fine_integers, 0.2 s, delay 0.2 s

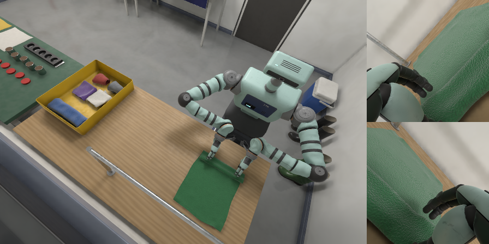R 477 -89 843, 24 0 -97, 97 -1 24, 49, tips 13 8 105, 18 70 106, 4 70 106. L 473 91 843, 25 0 -97, -97 1 -25, 49, tips 12 -8 105, 18 -70 105, 3 -70 105. Base. Camera 940 -118 1832, -48 -21 -85, -53 84 10
47732,-8909,84276,20985,20865,2562,4926,1253,839,10466,1794,7015,10559,350,7036,10553,47325,9109,84280,-20788,20926,-2652,4920,1249,-827,10451,1772,-6991,10548,317,-7024,10542,0,0,0

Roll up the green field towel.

47748,-8875,82204,20989,20868,2534,4932,1263,819,10465,1790,7032,10559,353,7052,10556,47339,9067,82219,-20798,20935,-2650,4958,1257,-817,10451,1774,-6968,10547,321,-7004,10546,-2,4,0
